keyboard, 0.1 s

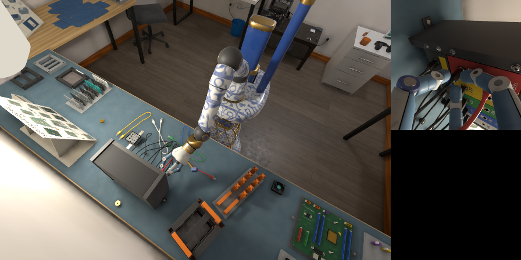R -84 825 269, -64 54 -54, -67 -74 5, 17, tips 0 -18 147, 14 8 146, -14 8 146. Base. Camera 953, 6 85 52, 100 -7 0

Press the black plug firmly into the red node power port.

> z5 thumb 0 1 0
